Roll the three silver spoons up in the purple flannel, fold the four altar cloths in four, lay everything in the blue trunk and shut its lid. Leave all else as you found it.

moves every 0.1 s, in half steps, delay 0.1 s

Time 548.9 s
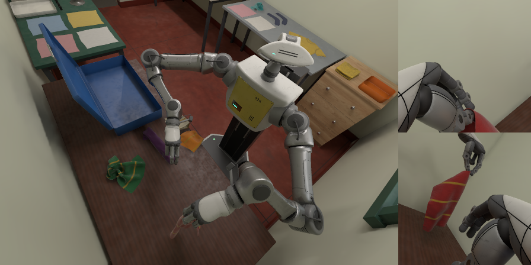C557 R496693334501582443501443418048t513519634i526584635m507583635r489543571e456663463 L512655269462591482582542539000t518454632i525441635m506443634r489453560e624671272

Lt500494498
R503498502 Lt500494498
Lt500495498
Lt500495498
Lt500495498
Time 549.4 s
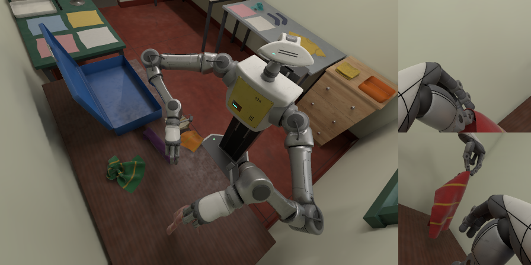C557 R496693335501582443501443418048t513519634i526584635m507583635r489543571e456663463 L513655269462591482582542539000t518454632i525441635m506443634r489453560e624671272

Lt500495498
Lt500494498
Lt500494498
Lt500495498
Lt500495498
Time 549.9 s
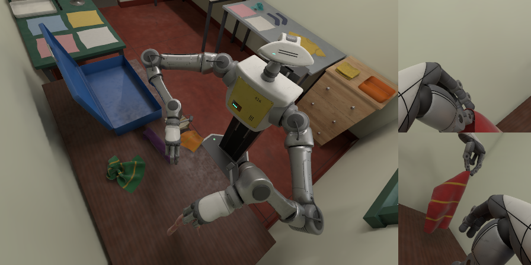C557 R496693335501582443501443418048t513519634i526584635m507583635r489543571e456663463 L513655269462591482582542539000t518454632i525441635m506443634r489453560e624671272

Lt500495498
Lt500495498
Lt500495498
Lt500495498
Lt500494498
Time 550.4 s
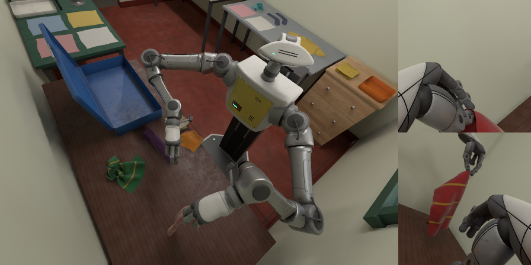C557 R496693335501582443501443418048t513519634i526584635m507583635r489543571e456663463 L513655269462591482582542539000t518454632i525441635m506443634r489453560e624671272

Lt500494498
Lt500495498
Lt500495498
Lt500495498
Lt500494498
